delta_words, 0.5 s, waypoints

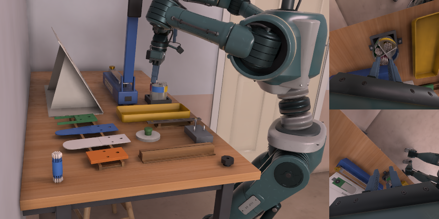R 37 198 1561, 1 100 1, 97 0 -22, 28. L -20 338 1380, -9 100 0, -14 -1 -99, 22. Base. Camera 438, 2 32 95, 100 -6 0

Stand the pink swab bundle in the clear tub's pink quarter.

R right 0 L right 0 tipaway 0 open 15 B500500500
